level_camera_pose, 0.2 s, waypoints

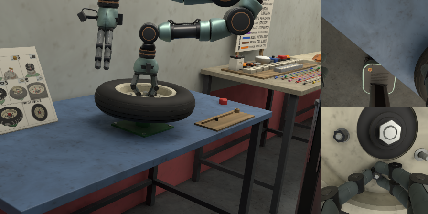R -27 392 1517, 0 100 0, 97 0 24, 3, tips 0 -11 145, 12 8 146, -12 10 147. L -139 213 1212, 0 100 0, -1 0 100, 126, tips 0 75 145, 12 -74 147, -12 -74 147. Base. Camera 528, 2 27 96, 100 -9 0
R493598629500600500597500524003t500500500i500500500m500500500 L465553553500600500499500600126t500500500i500500500m500500500 B500500500

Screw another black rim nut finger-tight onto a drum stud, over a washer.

R493598629500600500597500524007t500498500i500504500m500503500 B501501500
